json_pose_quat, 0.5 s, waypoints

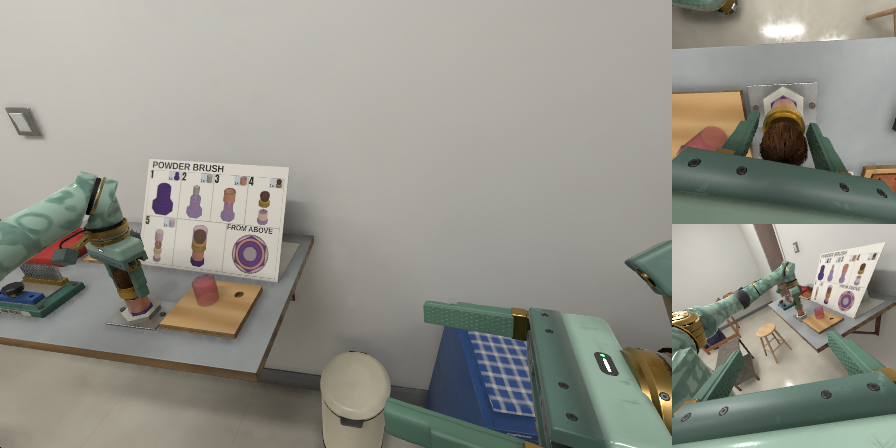R 343 13 1141, 12 97 -21, 98 -15 -14, 110. L 482 601 931, -1 0 -100, 9 100 0, 62. Base. Camera 177 30 1341, 83 29 -48, 33 -94 0
{"right": {"position": [0.343, 0.013, 1.141], "rotation": [0.448, -0.619, -0.473, -0.438], "gripper": 0.110}, "left": {"position": [0.482, 0.601, 0.931], "rotation": [0.007, -0.044, -0.999, 0.001], "gripper": 0.062}, "base": [0.000, 0.000, 0.000]}

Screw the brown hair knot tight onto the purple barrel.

{"right": {"position": [0.342, 0.013, 1.141]}, "left": {"rotation": [0.006, -0.013, -1.000, 0.001], "gripper": 0.022}}
